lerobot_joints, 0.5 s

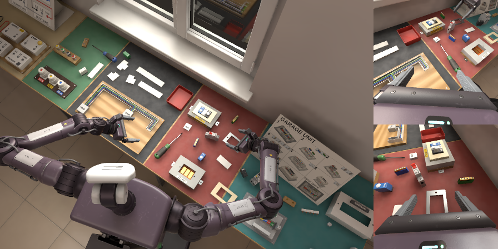R joints 62 58 -88 65 -38 35 -143, 576 -306 64, 28 66 -69, 92 -40 0, 97. L joints 8 85 -33 129 -31 -2 -115, 420 182 171, 41 -58 -71, -82 -57 0, 110. Torso joints 807. Base. Camera 3 -223 1508, 36 12 -92, 32 -95 1
{"right_j1.pos": 61.7, "right_j2.pos": 57.8, "right_j3.pos": -87.8, "right_j4.pos": 65.0, "right_j5.pos": -38.2, "right_j6.pos": 35.3, "right_j7.pos": -143.3, "right_grip.pos": 88, "left_j1.pos": 8.3, "left_j2.pos": 85.1, "left_j3.pos": -32.7, "left_j4.pos": 129.1, "left_j5.pos": -30.9, "left_j6.pos": -2.1, "left_j7.pos": -115.4, "left_grip.pos": 100, "t1.pos": 806.8, "forward.pos": 0.0, "left.pos": 0.0, "turn_left.pos": 0.0}

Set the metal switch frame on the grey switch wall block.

{"right_j1.pos": 58.2, "right_j2.pos": 52.3, "right_j3.pos": -88.8, "right_j4.pos": 58.2, "right_j5.pos": -34.2, "right_j6.pos": 35.9, "right_j7.pos": -144.4, "right_grip.pos": 80, "left_j1.pos": 8.3, "left_j2.pos": 85.3, "left_j3.pos": -32.7, "left_j4.pos": 129.2, "left_j5.pos": -30.8, "left_j6.pos": -2.1, "left_j7.pos": -115.3, "left_grip.pos": 100, "t1.pos": 806.9, "forward.pos": -0.1, "left.pos": 0.2, "turn_left.pos": 0.0}
